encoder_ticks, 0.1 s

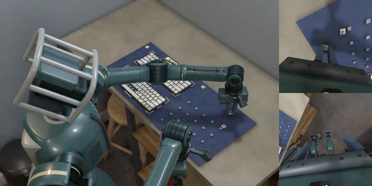R joints 120 41 -95 108 -63 97 -111, 390 -146 289, 0 0 -100, 0 -100 0, 110. L joints 68 28 -53 46 58 -94 -75, 614 326 38, 0 0 -100, -100 -9 0, 15. Torso joints 372. Base. Camera 385 -846 1395, -8 68 -72, 100 4 -7
3417,2510,971,3282,1328,3152,780,110,2825,2367,1447,2566,2705,975,1196,15,372,0,0,2048

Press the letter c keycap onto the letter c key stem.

3418,2510,971,3282,1328,3152,781,110,2774,2448,1481,2720,2720,928,1338,11,372,0,0,2048
